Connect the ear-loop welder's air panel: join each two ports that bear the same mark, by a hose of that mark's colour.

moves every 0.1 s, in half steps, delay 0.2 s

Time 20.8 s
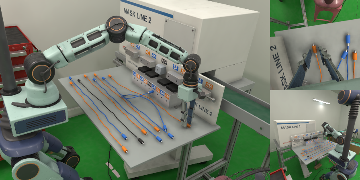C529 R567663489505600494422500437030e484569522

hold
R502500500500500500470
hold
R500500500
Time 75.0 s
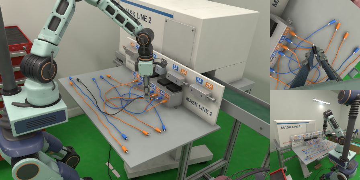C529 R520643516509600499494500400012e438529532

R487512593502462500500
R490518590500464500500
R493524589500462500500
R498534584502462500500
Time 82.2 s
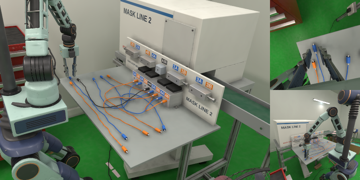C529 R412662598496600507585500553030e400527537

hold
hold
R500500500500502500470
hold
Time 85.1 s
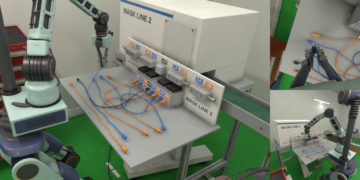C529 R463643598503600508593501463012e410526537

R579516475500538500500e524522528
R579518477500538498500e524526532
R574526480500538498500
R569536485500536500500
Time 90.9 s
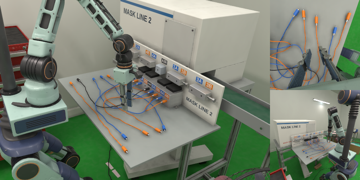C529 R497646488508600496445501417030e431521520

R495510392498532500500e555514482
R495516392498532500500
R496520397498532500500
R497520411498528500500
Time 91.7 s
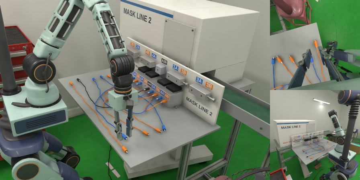C529 R495651448504600493415500447030e453527510

hold
hold
R500516502
R500534502
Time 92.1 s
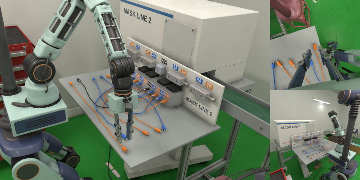C529 R495652446504600492414500450030e454528510

R500544500500498500500
R500544500
R500538500
R500528500
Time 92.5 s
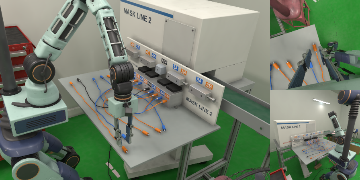C529 R495659446504600492414500449030e459531507

R500516502
hold
hold
R500500500500500500470
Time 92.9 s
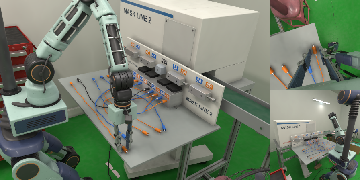C529 R495664446504600492414500449030e462532506

hold
hold
hold
hold
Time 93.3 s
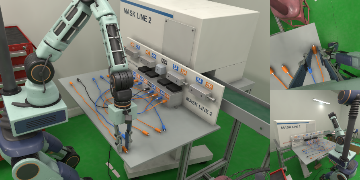C529 R495664447504600492414500449019e462532506

hold
hold
hold
hold
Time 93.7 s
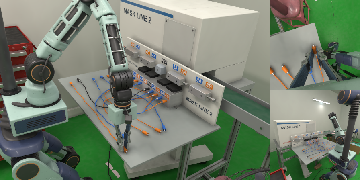C529 R495664447504600492414500449012e462532506

hold
R502476502500496500500
R504450509500490500500e467480517
R519440533500480500500e457478529
R536446559500472500500e454480533
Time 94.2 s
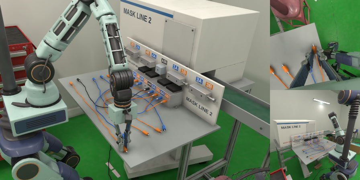C529 R495662447505600492415500448012e460531507

R545452576500466502500e458486534
R549458583500464502500e463490529
R548464587500464500500e466492523
R544468590502464498500e471492520
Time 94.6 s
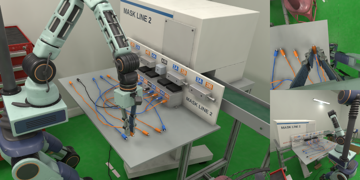C529 R503649460506600493429499429012e448526515

R536474594502464498500e473492519
R530480595502464500500e474494515
R519488597502464500500e474496515
R513494599500464500500
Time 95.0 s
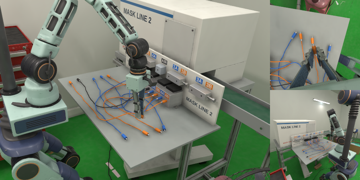C529 R512643480508600495451500413012e442525520

R506500604500464500500
R497506604502464500500
R493510603502464500500
R493512603502464498500
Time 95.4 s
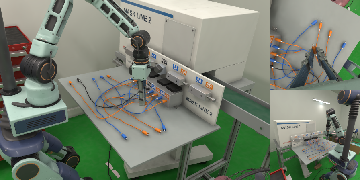C529 R514642499508600497473499404012e438525523

R493512605500464500500
R493510605500464500500
R491512607502464500500e492512529
R491512605502464500500
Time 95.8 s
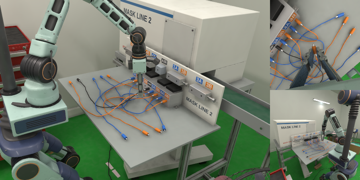C529 R513644525508600499504499400012e434526529

R494516601502464500500
R496524600502464500500
R501534595502466500500
R503542587502468498500
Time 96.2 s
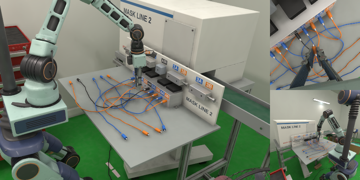C529 R512647545508600502528499404012e433529534

R504538564502474498500
R503528542502482498500
R504516519
R503504505500498500500
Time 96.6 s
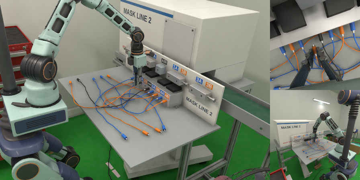C529 R512656564507600504551500414012e438536542

hold
hold
hold
hold
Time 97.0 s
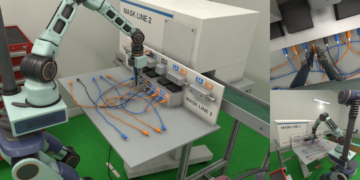C529 R513657565507600504553500415012e439537542

R513502499
R523502499
R524502503
R518500510e508512510
R520498513503500497500e506512510
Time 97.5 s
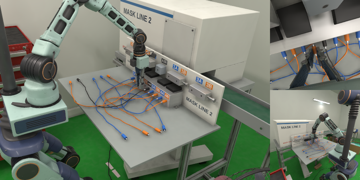C529 R516657565507600504553500415012e441538543

R527496516503500495500
R533494520504500493500
R538494523506500491500
R533494520
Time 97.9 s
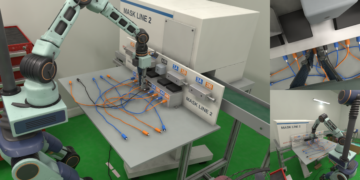C529 R519657567507600504553500415012e443541545

hold
R522496513504500493500
R511498507501500494500
R502498500501500496500
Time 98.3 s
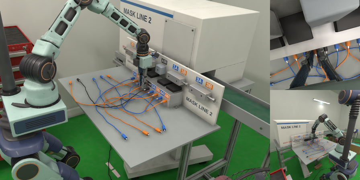C529 R519657567506600505553501415012e443541544

R495500497500500498500
R493500494500500500500
hold
hold
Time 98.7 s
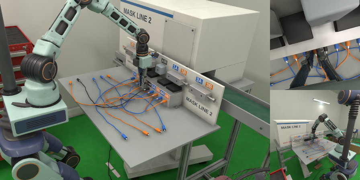C529 R519657567507600505553500415012e442540544

R495500497498500502517
hold
hold
R498500498
hold
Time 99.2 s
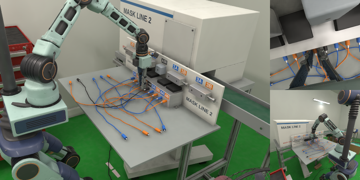C529 R518657567507600504553500415026e442540544

hold
R500486500500498500500
R498462498500494500500
R485448501502484498500
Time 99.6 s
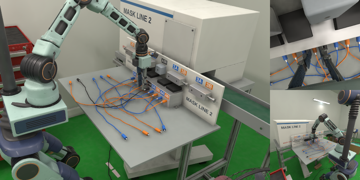C529 R518657566507600504553500415030e442540544

R463450508502474498500
R443462516500466500500
R432482520498464500500
R426498520500464500500
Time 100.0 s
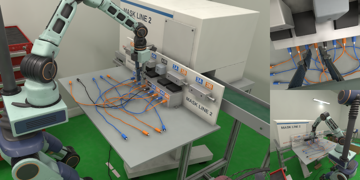C529 R512647567507600506566500425029e435532537

R423502522500464502500
R425500522500464502500e466480486
R423500524500464500500
R423500522500464500500
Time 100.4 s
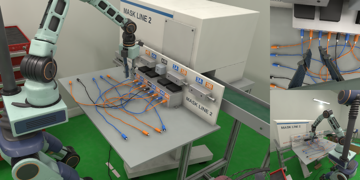C529 R496646572505600508584500446029e427526533

R424500520500462500500
R425500522500462502500
R425500522500464502500
R423500522498464502500
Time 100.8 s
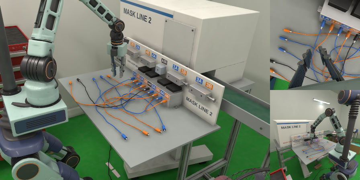C529 R479646577503600509596499472029e421522528

R421500521500464500500
R423500522500464500500
R423500522500464500500
R423504522500464502500
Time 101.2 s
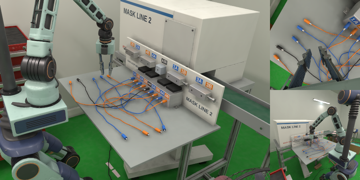C529 R465646581501600509600500496029e417521526

R423506522500464502500
R427510523500464500500
R425514522500464500500
R425516522500464502500e481506512
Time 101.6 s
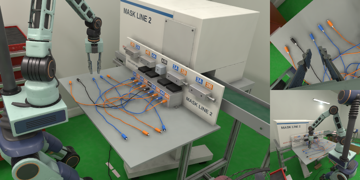C529 R448646586498600508597500523029e414519524

R428518521500464502500e482506516
R438518519500470500500
R456514515502478500500
R474508508502486502500
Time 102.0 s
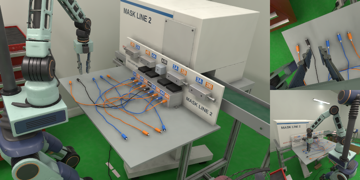C529 R430650591496600507585500552029e409521528

R489504502
hold
hold
hold
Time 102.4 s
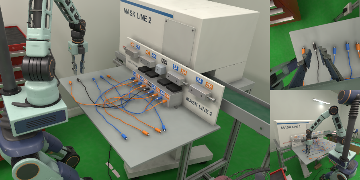C529 R425652593495600507581500559029e409521528

hold
R500516500500502500500
R500532500
R498542500500502500500
R498544500500502500500
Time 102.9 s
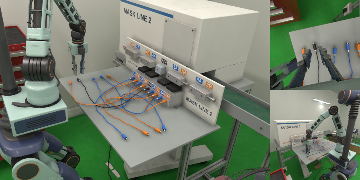C529 R425654593495600507581500558029e409522531

R500538500
R502528500
R500514498
hold
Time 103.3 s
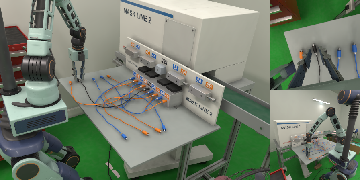C529 R425663593495600507582500558029e410526536

hold
R500500500500502500470
hold
hold
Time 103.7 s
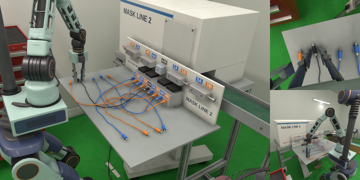C529 R425664593495600507582500558029e411526537

hold
hold
hold
hold
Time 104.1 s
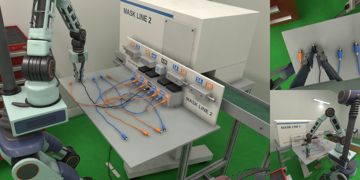C529 R425664593495600507582500557013e410526537

hold
R500474500500504500500
R506448499500510500500
R528432494500520500500
